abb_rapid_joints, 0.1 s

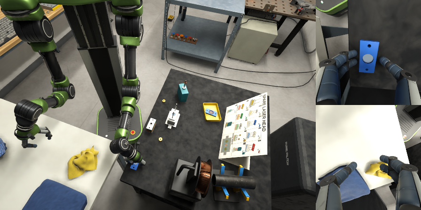R joints 4 7 127 -29 -103 -147, 481 -303 209, 0 0 -100, -62 79 0, 53, tips 0 -35 145, 12 34 147, -12 34 147. L joints -13 21 75 -39 -85 -105, 613 166 19, 0 0 -100, 46 89 0, 52, tips 0 35 146, 12 -34 147, -12 -34 147. Torso joints 645. Base. Camera 897 217 1054, -55 12 -83, 16 99 4
T_ROB_R: MoveAbsJ [4.1,7.4,127.2,-29.4,-103.2,-147.3], vmax, fine, tool0;
T_ROB_R: g_MoveTo 52.7;
T_ROB_R: Set_thumb [0.0,-35.4,145.4];
T_ROB_R: Set_index [11.5,34.3,146.6];
T_ROB_R: Set_middle [-11.5,34.3,146.7];
T_ROB_L: MoveAbsJ [-13.2,20.6,74.9,-38.6,-85.1,-104.6], vmax, fine, tool0;
T_ROB_L: g_MoveTo 52.3;
T_ROB_L: Set_thumb [0.0,35.2,145.6];
T_ROB_L: Set_index [11.5,-34.1,146.6];
T_ROB_L: Set_middle [-11.5,-34.3,146.6];
Set_torso [644.7];
Set_base [0.0,0.0,0.0];

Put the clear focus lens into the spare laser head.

T_ROB_R: MoveAbsJ [4.1,7.4,127.1,-29.4,-103.2,-147.3], vmax, fine, tool0;
T_ROB_R: Set_thumb [0.0,-35.7,145.4];
T_ROB_R: Set_index [11.5,34.6,146.6];
T_ROB_R: Set_middle [-11.5,34.7,146.8];
T_ROB_L: MoveAbsJ [-13.2,20.6,74.2,-38.6,-84.4,-104.1], vmax, fine, tool0;
T_ROB_L: Set_thumb [0.0,35.1,145.8];
T_ROB_L: Set_index [11.5,-34.4,146.6];
T_ROB_L: Set_middle [-11.5,-34.6,146.7];
